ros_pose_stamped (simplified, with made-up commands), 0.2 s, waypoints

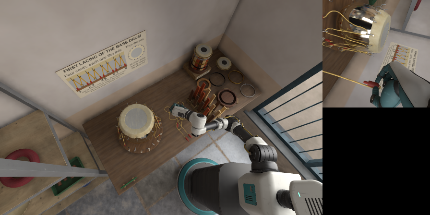R 441 -492 383, 16 -86 -48, 97 24 -10, 2, tips 17 34 106, 18 57 108, 6 45 63, -10 43 56, -22 42 51. Base. Camera 529 -37 1405, 1 -38 -92, -99 -10 3
pose: {position: {x: 0.4407, y: -0.4923, z: 0.3829}, orientation: {x: 0.509, y: 0.694, z: -0.348, w: 0.372}}
gripper: {position: 0.0024}
thumb: {thumb_x: 0.0169, thumb_y: 0.0339, thumb_z: 0.1065}
index: {index_x: 0.0183, index_y: 0.0572, index_z: 0.1083}
middle: {middle_x: 0.0065, middle_y: 0.0452, middle_z: 0.0629}
ring: {ring_x: -0.0100, ring_y: 0.0428, ring_z: 0.0562}
little: {little_x: -0.0219, little_y: 0.0420, little_z: 0.0508}
base: {forward: 0.0000, left: 0.0000, turn_left: 0.000}

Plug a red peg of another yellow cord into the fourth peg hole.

pose: {position: {x: 0.4650, y: -0.4136, z: 0.2700}, orientation: {x: 0.348, y: 0.805, z: -0.244, w: 0.414}}
gripper: {position: 0.0000}
thumb: {thumb_x: 0.0188, thumb_y: 0.0450, thumb_z: 0.1015}
index: {index_x: 0.0203, index_y: 0.0470, index_z: 0.1024}
middle: {middle_x: 0.0065, middle_y: 0.0452, middle_z: 0.0628}
ring: {ring_x: -0.0101, ring_y: 0.0428, ring_z: 0.0558}
little: {little_x: -0.0213, little_y: 0.0410, little_z: 0.0516}
base: {forward: 0.0001, left: -0.0001, turn_left: -0.001}
